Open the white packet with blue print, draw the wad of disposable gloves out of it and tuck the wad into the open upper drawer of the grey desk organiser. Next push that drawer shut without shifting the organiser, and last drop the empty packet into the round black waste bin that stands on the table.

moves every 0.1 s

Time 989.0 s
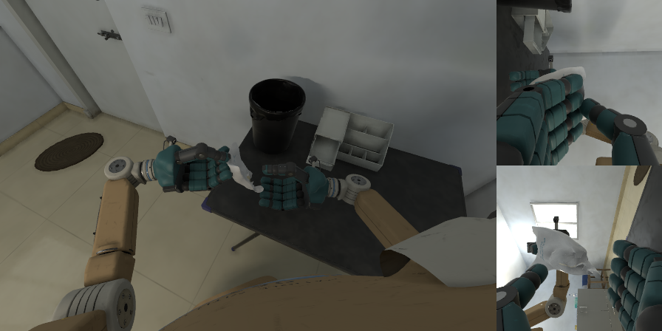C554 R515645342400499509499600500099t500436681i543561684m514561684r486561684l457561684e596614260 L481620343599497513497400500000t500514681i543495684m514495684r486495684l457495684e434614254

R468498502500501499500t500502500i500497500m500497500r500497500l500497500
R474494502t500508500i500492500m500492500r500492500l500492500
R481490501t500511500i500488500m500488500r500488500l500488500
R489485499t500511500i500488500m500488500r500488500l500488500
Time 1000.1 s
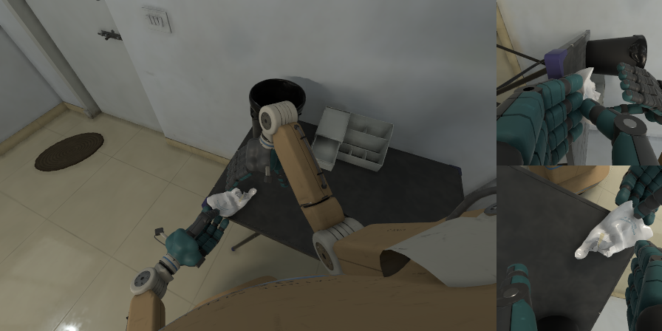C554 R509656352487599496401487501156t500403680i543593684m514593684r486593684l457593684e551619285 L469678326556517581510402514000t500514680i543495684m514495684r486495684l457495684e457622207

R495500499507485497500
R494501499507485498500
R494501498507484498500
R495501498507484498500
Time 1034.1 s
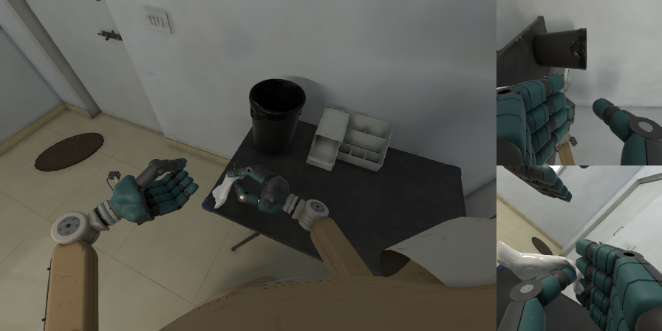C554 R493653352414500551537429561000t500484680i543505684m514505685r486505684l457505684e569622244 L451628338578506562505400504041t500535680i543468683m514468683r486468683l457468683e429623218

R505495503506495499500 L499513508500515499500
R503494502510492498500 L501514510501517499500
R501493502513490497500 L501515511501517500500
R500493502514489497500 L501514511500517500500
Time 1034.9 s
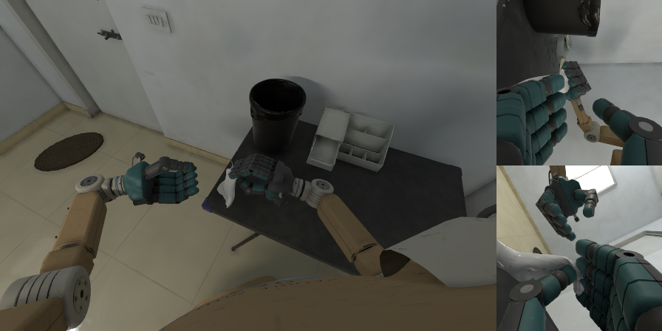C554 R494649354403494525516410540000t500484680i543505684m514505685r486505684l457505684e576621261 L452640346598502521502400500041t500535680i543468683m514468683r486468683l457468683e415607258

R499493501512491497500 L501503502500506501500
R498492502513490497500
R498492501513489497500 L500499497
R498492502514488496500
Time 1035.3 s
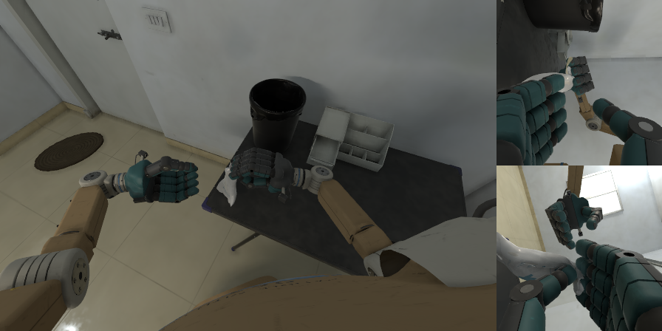C554 R493646355401495509507403524000t500484680i543505684m514505685r486505684l457505684e577620271 L452641346598503518503400500041t500535680i543468683m514468683r486468683l457468683e414603265

R497492502514489496500
R497492502513489497500
R497493502513489497500
R498492502512490497500
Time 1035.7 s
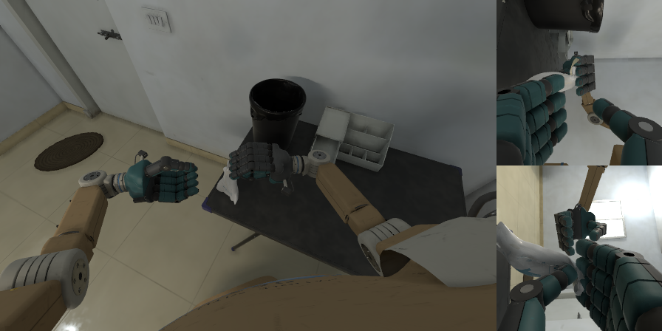C554 R492644356400499492501400505000t500484680i543505684m514505685r486505684l457505684e576617283 L452641346598503518503400500041t500535680i543468683m514468683r486468683l457468683e414603264

R499494500507494498500
hold
hold
hold
hold
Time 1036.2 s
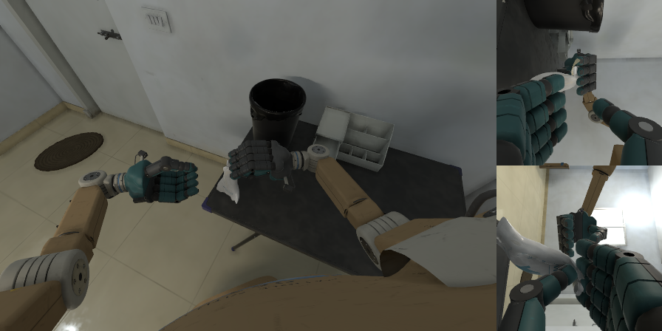C554 R492643356401501489499400501000t500484680i543505684m514505685r486505684l457505684e575616286 L452641346598503518503400500041t500535680i543468683m514468683r486468683l457468683e414603264

hold
hold
R498498499
L501497497
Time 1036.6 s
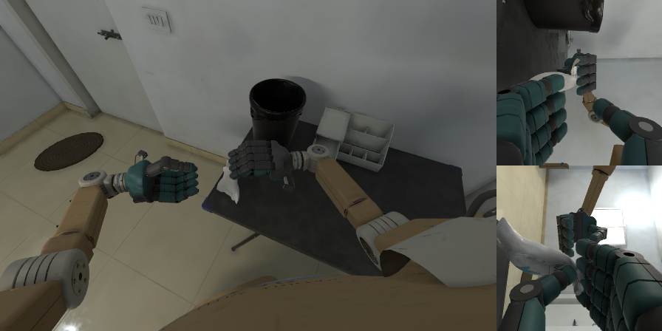C554 R492643356401500489499400501000t500484680i543505684m514505685r486505684l457505684e575616286 L452641346598503518503400500041t500535680i543468683m514468683r486468683l457468683e414603264

hold
R500498498 L500497498
hold
hold
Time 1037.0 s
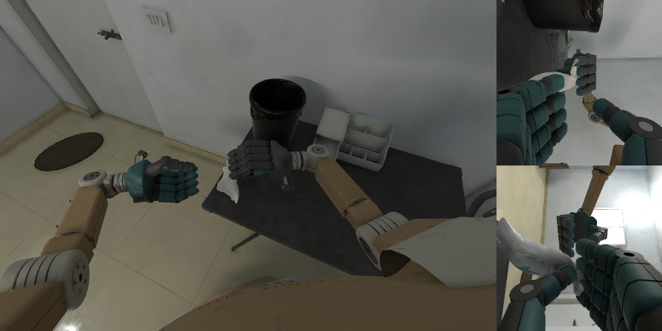C554 R492643356401500489499400501000t500484680i543505684m514505685r486505684l457505684e575616286 L452641346598503518503400500041t500535680i543468683m514468683r486468683l457468683e414603264

L505499499507500501500t500499500i500501500m500501500r500501500l500501500
L509501501515501502500i500500501m500500501r500500501l500500501
L512502502518501503500t500494499i500502500m500502500r500502500l500502500
L511501503518501503500t500498500
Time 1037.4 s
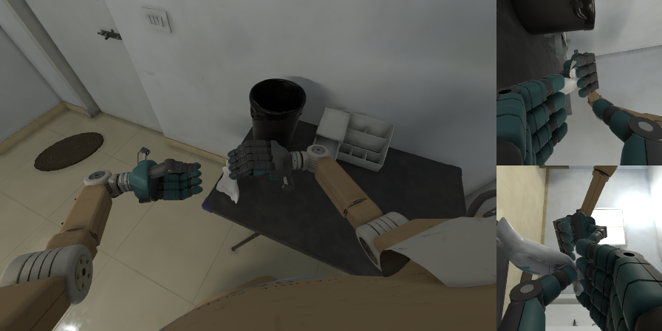C554 R492643356401501489499400501000t500484680i543505684m514505685r486505684l457505684e575616286 L455642347598503517505401486041t500535680i543468684m514468684r486468684l457468684e416602266

L511501502518501503500t500495499i500503499m500503499r500503499l500503499
L511500502518501503500t500489497i500506499m500506499r500506499l500506499
L511501501517501503500t500499500i500501500m500501500r500501500l500501500
L511501502517501503500t500494499i500503500m500503500r500503500l500503500
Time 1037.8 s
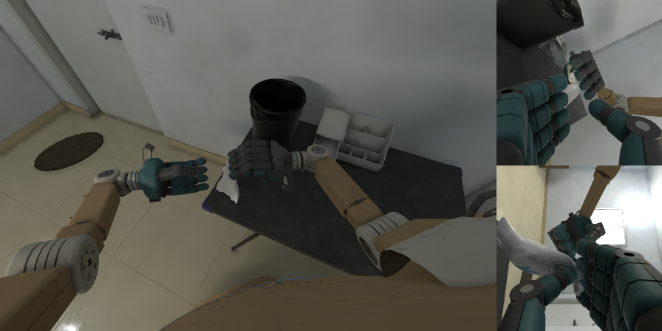C554 R492643356401500489499400501000t500484680i543505684m514505685r486505684l457505684e575616286 L460644349599502516509410457029t500528679i543472683m514472683r486472683l457472683e418600270

L511501502518501504500t500504502i500499501m500499501r500499501l500499501
L511501502517501504500
L511500501516501503500e504473529
L512499500515501503500e504477524
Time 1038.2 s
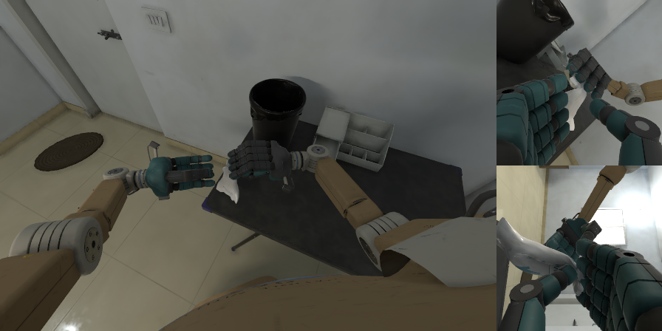C554 R492643356401500489499400501000t500484680i543505684m514505685r486505684l457505684e575616286 L464646351599503515512423437032t500530680i543472684m514472684r486472684l457472684e420593278

L512498499511501503500e505490511
L512498497507501502500t500501500e506498505
L513496498e506501502
L514496498
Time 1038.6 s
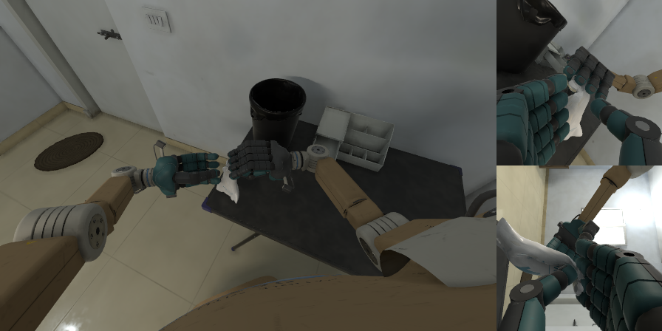C554 R492643355401500489499400501000t500484680i543505684m514505685r486505684l457505684e575616285 L470646352599503514513433426034t500531681i543472684m514472684r486472684l457472684e423591281

L514496498
L513496498e506499502
L513497497e507499502
L513496497e506503499
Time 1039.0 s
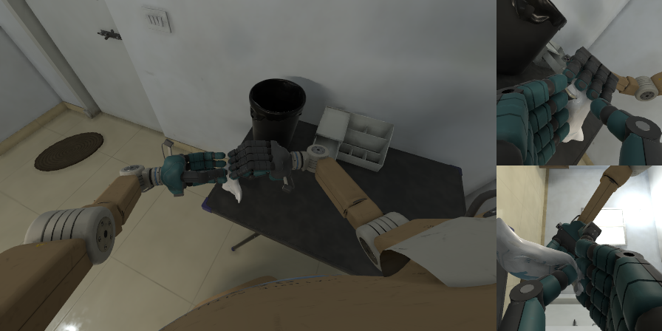C554 R492643355401500489499400501000t500484680i543505684m514505685r486505684l457505684e575616286 L476647353599503514513433427034t500531681i543472684m514472684r486472684l457472684e426593280

L508497496e504503498
hold
hold
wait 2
L500495496t500497500i500504500m500504500r500504500l500504500
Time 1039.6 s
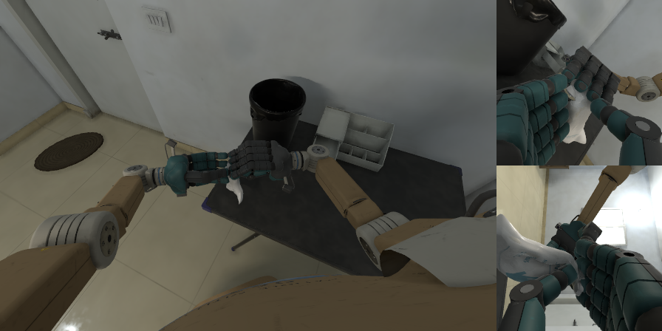C554 R492643355401501489499400501000t500484680i543505684m514505685r486505684l457505684e575616286 L477647353599503514513433427034t500531680i543472684m514472684r486472684l457472684e427594279

Lt500495500i500506500m500506500r500506500l500506500
Lt500495500
L500496496t500498500i500506500m500506500r500506500l500506500
Lt500501500i500506500m500506500r500506500l500506500
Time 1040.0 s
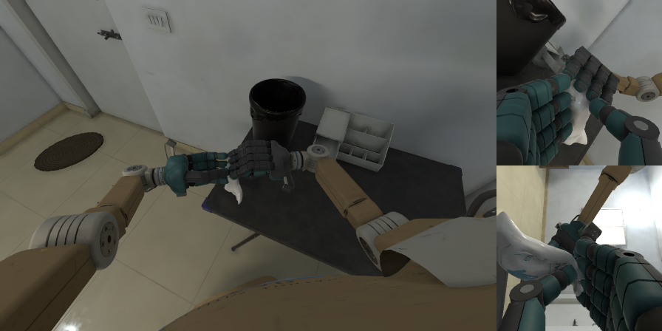C554 R492643356401501489499400501000t500484680i543505684m514505685r486505684l457505684e575616286 L477647353599503514513433427026t500529681i543477684m514477684r486477684l457477684e427594279

Li500501500m500506500r500506500l500506500
Lm500507499r500507499l500507499
Li500498499m500507499r500507499l500507499
hold
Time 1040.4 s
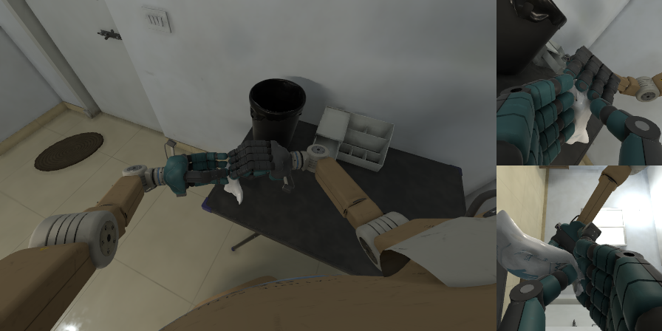C554 R492643355401500488500400501000t500484680i543505685m514505685r486505684l457505684e575616286 L477647353599503514513433427024t500531681i543481684m514481684r486481684l457481684e426594279

Lm500506499r500506499l500506499
R499499499500501499500 Lm500506500r500506500l500506500
hold
Lm500506499r500506499l500506499
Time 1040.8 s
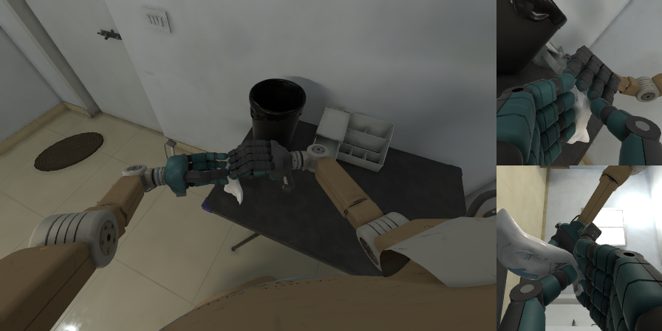C554 R492643355401501489499400500000t500484680i543505685m514505685r486505684l457505684e575616285 L477647353599504514513433427023t500531681i543483684m514483684r486483684l457483684e426594279

Lm500507499r500507499l500507499
hold
hold
Lm500507499r500507499l500507499
hold
hold
Li500502499m500502499r500502499l500502499
Lt500492498i500505498m500505498r500505498l500505498
Lt500499499i500502499m500503499r500503499l500503499
Lm500507499r500507499l500507499
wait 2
Lt500499500m500507499r500507499l500507499
Lt500499500m500507499r500507499l500507499
Lt500499500m500507499r500507499l500507499
Lt500499500m500508499r500508499l500508499
hold
Lm500508499r500508499l500508499
Lt500499500m500508499r500508499l500508499
Lt500494499i500506498m500506498r500506498l500506498
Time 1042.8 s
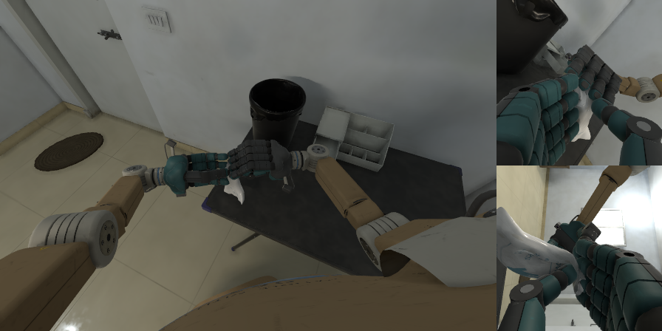C554 R492642355401500489500400499000t500484680i543505685m514505685r486505685l457505685e575616285 L477647354599504514513432428018t500533681i543489685m514489685r486489685l457489685e426594279

Lt500484495i500510496m500510496r500510496l500510496
Lt500499499i500504498m500506498r500506498l500506498
Lt500494499i500506498m500506498r500506498l500506498
Rm500486493 Lt500487496i500508497m500508497r500508497l500508497
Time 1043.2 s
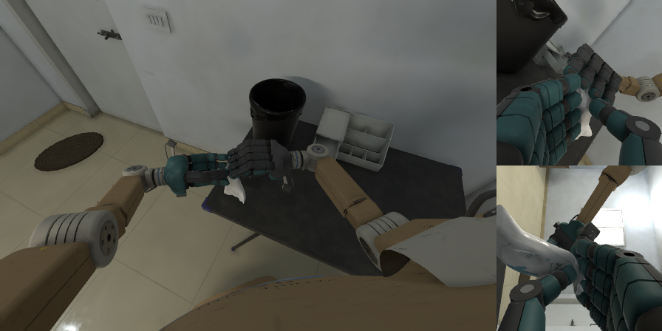C554 R492642356401500489500400499000t500485680i543505685m514505685r486505685l457505685e575616286 L477647353599504514513432428011t500529679i543492684m514492684r486492684l457492684e426594279

Lt500499501i500501499m500504499r500504499l500504499
Lt500498501m500504499r500504499l500504499
Lt500500502
Lt500498502
Lt500497501
Lt500496500
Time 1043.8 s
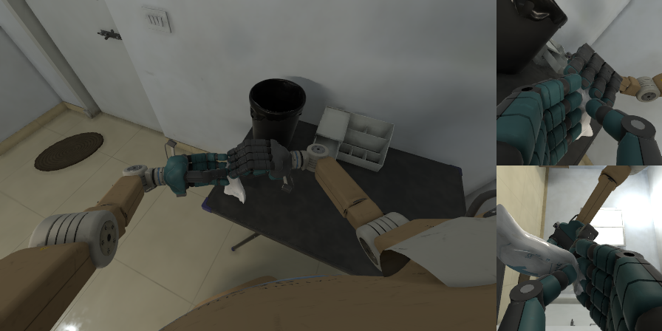C554 R492642356401500489500400499000t500485680i543505685m514506685r486505685l457505685e575616285 L477647353599504514513432427004t500523680i543493684m514493684r486493684l457493684e426594279

L500494496t500495500
L499494496t500495500m500502499r500502499l500502499
L498494496t500495500
L498494496t500495500
Lt500495500m500502499r500502499l500502499
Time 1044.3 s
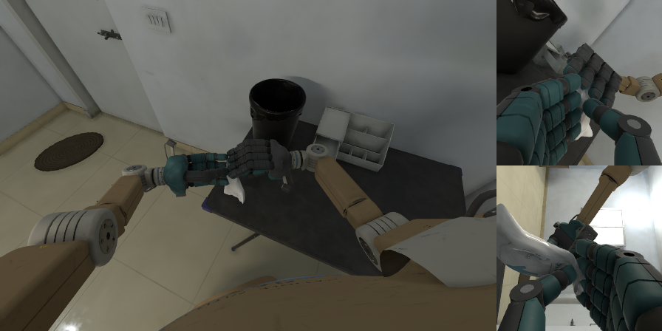C554 R491642356401500489500400499000t500485680i543505685m514506685r486505685l457505685e575616286 L477647353599504514513432427001t500519681i543492684m514492684r486492684l457492684e426593280

Lt500494500
hold
Lt500494499m500502499r500502499l500502499
Lt500493499
Li500502499
Lt500494497i500504498m500504498r500504498l500504498
Ri500486493l500486493 Lt500484492i500509496m500509496r500509496l500509496
Lt500476486i500514494m500514494r500514494l500514494
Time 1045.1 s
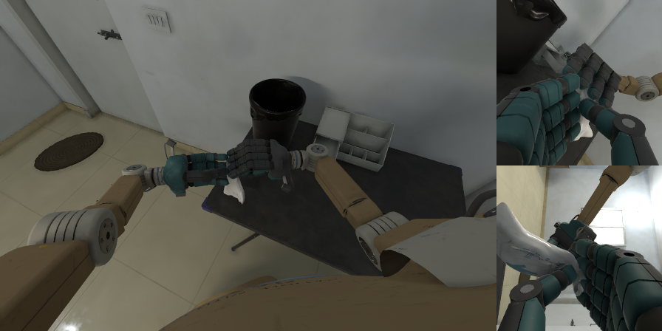C554 R491642356401500489500400499000t500485680i543506685m514506685r486506685l457506685e575616286 L477647353599504513513432427000t500512680i543491684m514491684r486491684l457491684e426593280

Rr500486493 Lt500475486i500515494m500514494r500515494l500514494
Li500514494m500514494r500514494l500514494
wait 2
R504502498
R507503498
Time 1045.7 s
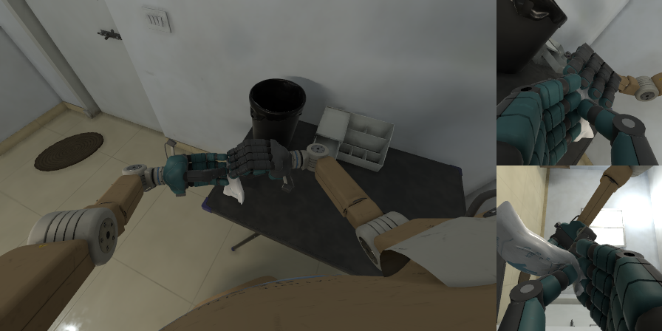C554 R492642356401500488500400499000t500485679i543506685m514506685r486506685l457506685e575616286 L477647353599504513512432428000t500510679i543492684m514492684r486492684l457492684e426593280

R510504499
R511504499
R512505500
R513505500
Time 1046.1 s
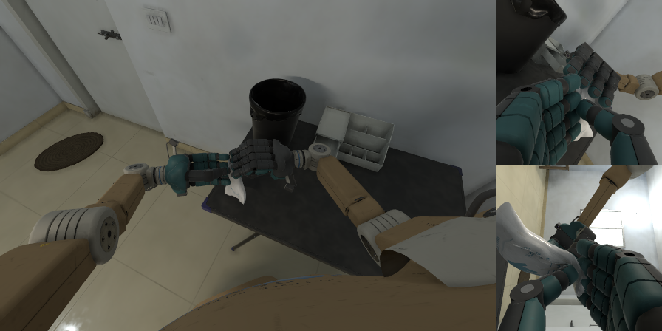C554 R494642356401500488500400499000t500486679i543507685m514507685r486507685l457507685e576615287 L478647353599505512512432428000t500508678i543491685m514491685r486491685l457491685e427593281

R514506500
R513505499 Lt500480489
R504498499
hold
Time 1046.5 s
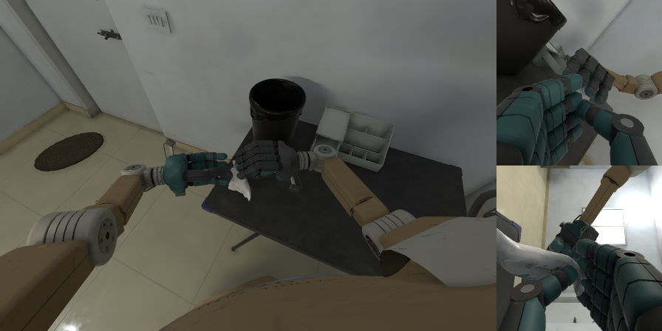C554 R498644356401501489499400500000t500486679i543506685m514506685r486506685l457506685e578615286 L476647354599504514513433427000t500506677i543494683m514494684r486494684l457494683e426593280

hold
Lt500484491i500509495m500509495r500509495l500509495
hold
Lt500484492m500509496r500509496
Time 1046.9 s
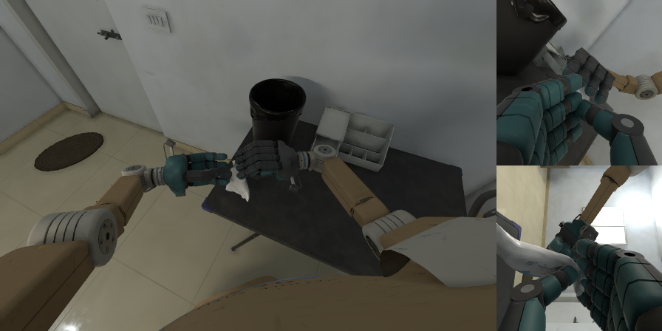C554 R498644356401501489499400501000t500486679i543506685m514506685r486506685l457506685e578615286 L476647354599503514513433427000t500506677i543494683m514494683r486494683l457494683e426593280

Lt500488494i500507497m500506497r500506497l500507497
Lt500494497i500505498m500504498r500504498l500505498
Lt500499499i500503499m500501499r500501499l500503499
Lt500504502i500501500m500499500r500499500l500501500
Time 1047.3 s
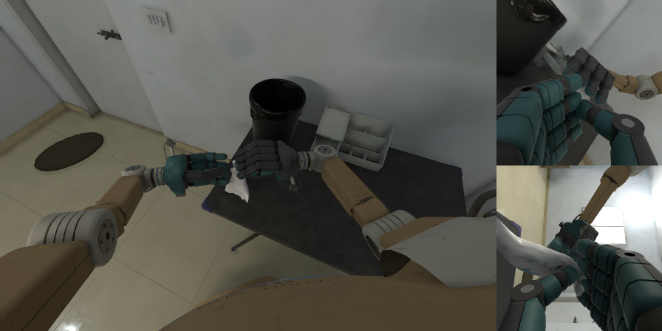C554 R498644356401501489499400501000t500486679i543506685m514506685r486506685l457506685e578615286 L476647354599503514513433427000t500508677i543493683m514493683r486493683l457493683e426594280

Lt500505502m500498500r500498500
Li500501500l500501500
hold
Lt500503501
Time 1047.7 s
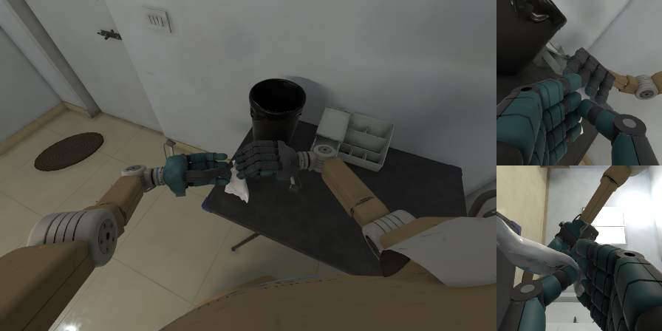C554 R498644356401501489499400501000t500486679i543506685m514506685r486506685l457506685e578615286 L476647353599503514513433427000t500510678i543493684m514493684r486493684l457493684e426594280

hold
hold
hold
Lt500498499i500502499m500500499r500500499l500502499
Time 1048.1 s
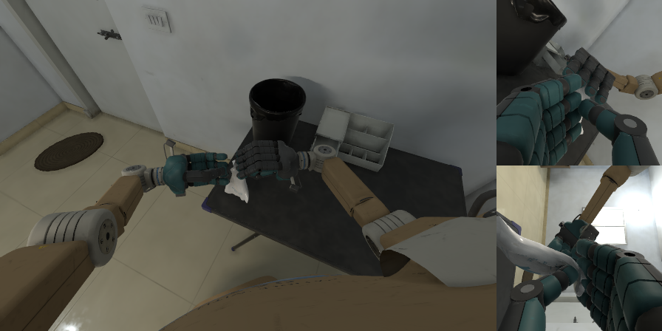C554 R498644356401501489499400501000t500486679i543506685m514506685r486506685l457506685e578615286 L476647354599503514513433427000t500512679i543493684m514493684r486493684l457493684e426594280

Lt500488495i500506498m500504498r500504498l500506498
Lt500482491i500509496m500507496r500507496l500509496
Lt500488495i500506498m500504498r500504498l500506498
Lt500495498i500503499m500501499r500501499l500503499
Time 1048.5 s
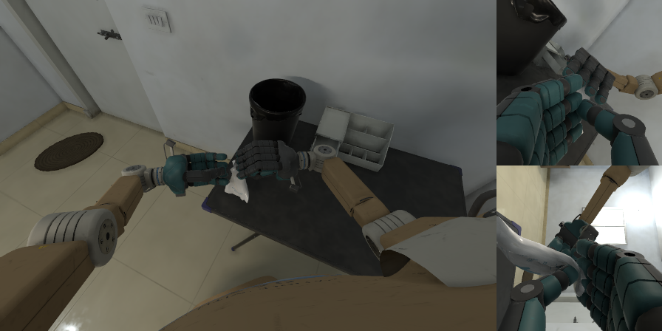C554 R498644356401501489499400501000t500486679i543506685m514506685r486506685l457506685e578615286 L476647354599503514513433427000t500509677i543494683m514494683r486494683l457494683e426594280

Lt500501500i500501500m500499500r500499500l500501500
Lt500504501i500500501m500497500r500497500l500500501
Lt500503501m500498501r500498501
Li500501500l500501500
Li500501500l500501500
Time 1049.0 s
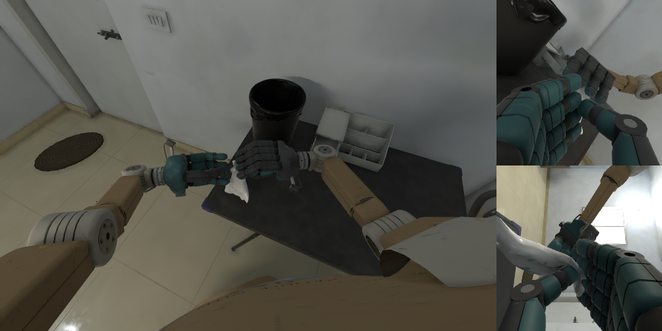C554 R498644356401501489499400501000t500486679i543506685m514506685r486506685l457506685e578615286 L476647354599503514513433427000t500512678i543493684m514493684r486493684l457493684e426594280

Lt500499500i500502499m500500499r500500499l500502499
Lt500489495i500506497m500504498r500504498l500506497
Lt500480490i500510496m500508496r500508496l500510496
Li500509496l500509496
Lt500488494i500506498m500504498r500504498l500506498
Lt500494497i500504499m500501499r500501499l500504499
Lt500500499i500502500m500499500r500499500l500502500
Lt500504502i500500501m500497501r500497501l500500501
Lt500504501m500497501r500497501
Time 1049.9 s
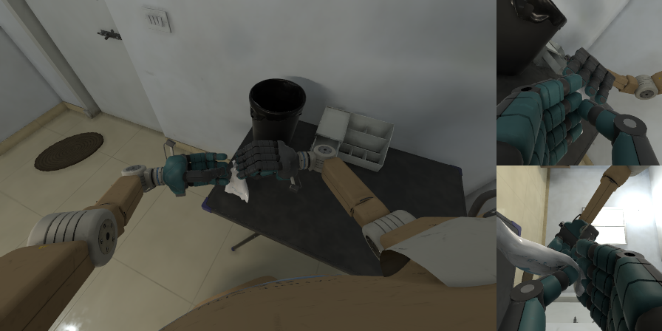C554 R498644356401501489499400501000t500486679i543506685m514506685r486506685l457506685e578615286 L476647354599503514513433427000t500511678i543493683m514493683r486493683l457493683e426594280

L496494494t500505501i500498500m500495501r500495501l500498500
R500497498 L490492492t500504501i500498500m500495500r500495500l500498500
R500494498 L488491488t500509501i500492500m500489500r500489500l500492500
R500491497 L489489484t500514501i500487500m500485500r500485500l500487500
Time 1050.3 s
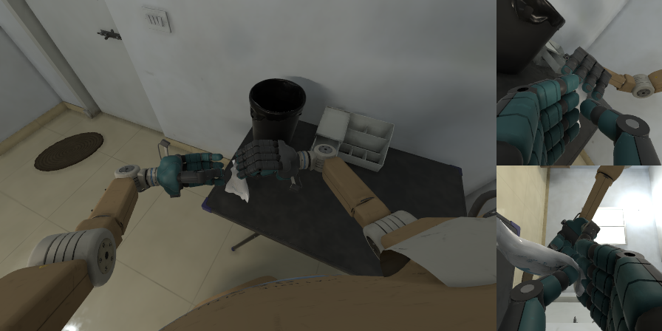C554 R498643356401501489499400501000t500486679i543506685m514506685r486506685l457506685e579615286 L472645351599504514513433427004t500517679i543487684m514487684r486487684l457487684e425600273

R500487496 L491488480t500518501i500485500m500483500r500483500l500485500
R501483496 L491487476t500519501i500484500m500483500r500483500l500484500
R501481496 L492487475t500520501i500482500m500481500r500481500l500482500
R501482496 L492489477t500517500i500484500m500483500r500483500l500484500
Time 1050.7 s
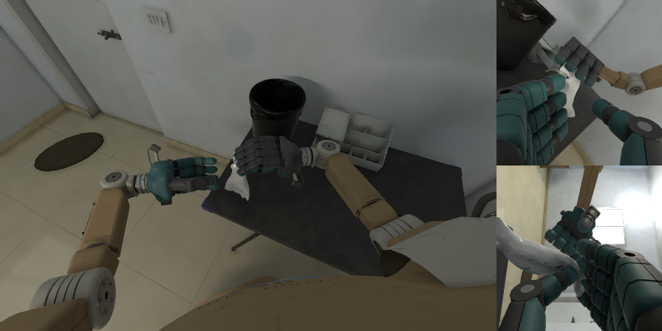C554 R498637355401502489498400501000t500486679i543506685m514506685r486506685l457506685e582615284 L469640342599505515514433427044t500536680i543466684m514466684r486466684l457466684e425610258

R500483496 L495492484m500489500r500489500
R500484496500500501500 L498496493t500507500
R500488497 Lt500503500
hold
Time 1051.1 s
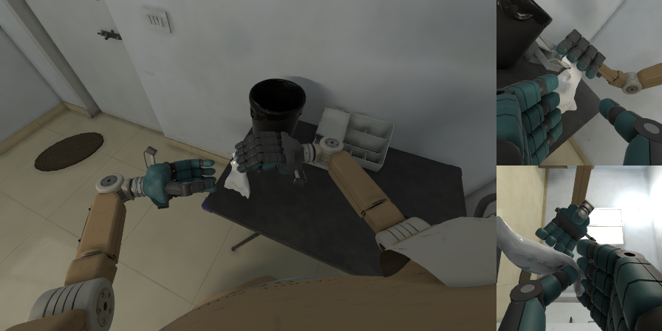C554 R499632354401501489499400501000t500486679i543506685m514506685r486506685l457506685e584614282 L468639340599504514513433427060t500544680i543459684m514459684r486459684l457459684e425612254

hold
hold
hold
hold
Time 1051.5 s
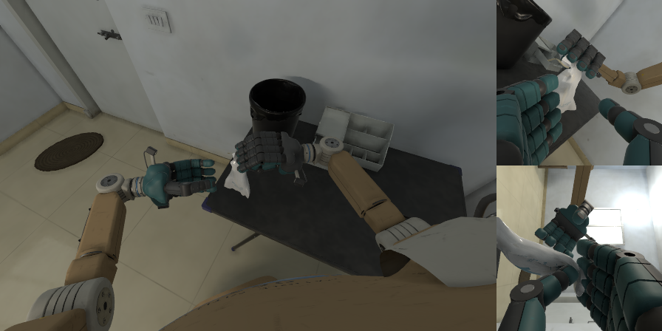C554 R499632354401501489499400501000t500486679i543506685m514506685r486506685l457506685e584614282 L468639340599503514513433427060t500544680i543459684m514459684r486459684l457459684e425612254

hold
hold
hold
hold
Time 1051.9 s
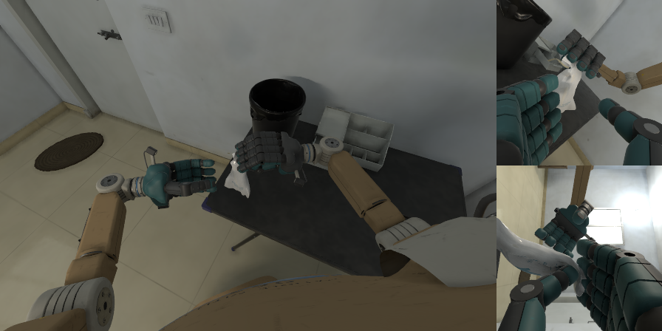C554 R499632354401501489499400501000t500486679i543506685m514506685r486506685l457506685e584614282 L468639340599503514513433427060t500544680i543459684m514459684r486459684l457459684e425612254

hold
L499498499
L499499499
hold
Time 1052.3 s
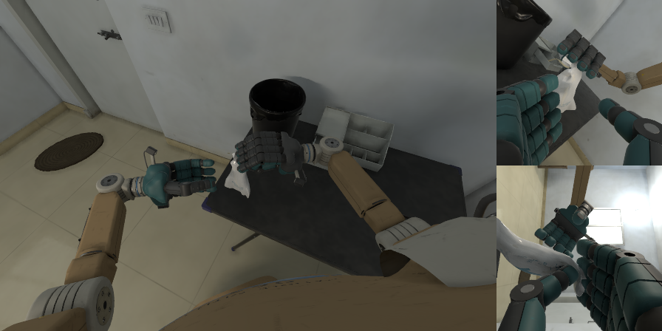C554 R499632354401501489499400501000t500486679i543506685m514506685r486506685l457506685e584614282 L468640340599503514513433427060t500544680i543459684m514459684r486459684l457459684e425612254

hold
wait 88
R500495498 L497497500t500501500i500499500l500499500
R500491497 L495496502t500507500i500494500m500494500r500494500l500494500
R500489497 L494496503t500512500i500488500m500488500r500488500l500488500
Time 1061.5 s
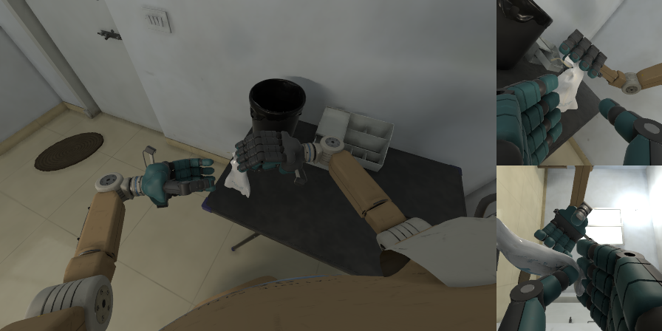C554 R499630354401501489499400501000t500486679i543506685m514506685r486506685l457506685e585614282 L467639340599503514513433427062t500545680i543457684m514457684r486457684l457457684e424612255

R500489496 L494496503t500512500
R500489496 L493497503
R500489497 L494496503
R500490497 L496497501
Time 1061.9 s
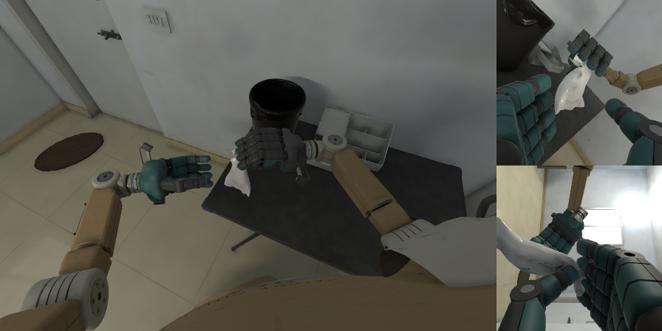C554 R499626353401501489499400501000t500486679i543506685m514506685r486506685l457506685e587614281 L464638343599503514513433427082t500555680i543447684m514447684r486447684l457447684e422610258

R500491497
R500493497
R500496498
hold
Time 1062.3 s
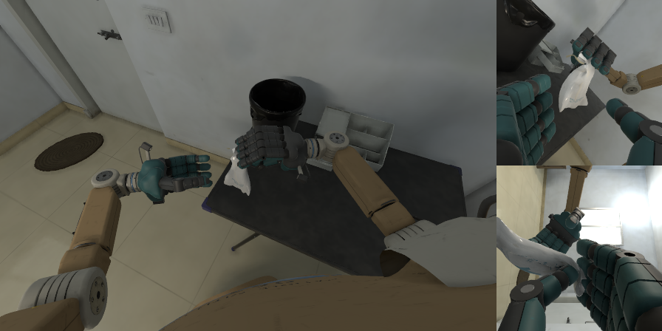C554 R499624353401501489499400501000t500486679i543506685m514506685r486506685l457506685e588614280 L464638343599503514513433427084t500556680i543447684m514447684r486447684l457447684e422610258

hold
hold
hold
hold
